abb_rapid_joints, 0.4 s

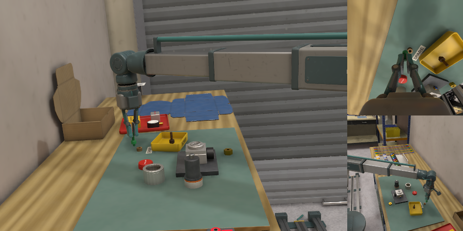R joints 30 91 195 196 0 -90 -149, 785 -431 80, 0 0 -100, -88 -48 0, 6. Torso joints 668. Camera 557 742 447, 7 -96 -26, -100 -5 -8
MoveAbsJ [30.4,90.7,195.4,195.7,0.0,-90.5,-148.8], vmax, fine, tool0;
g_MoveTo 6.2;
Set_torso [667.7];

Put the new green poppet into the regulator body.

MoveAbsJ [30.0,93.8,155.3,155.7,0.0,-93.9,-149.2], vmax, fine, tool0;
g_MoveTo 0.0;
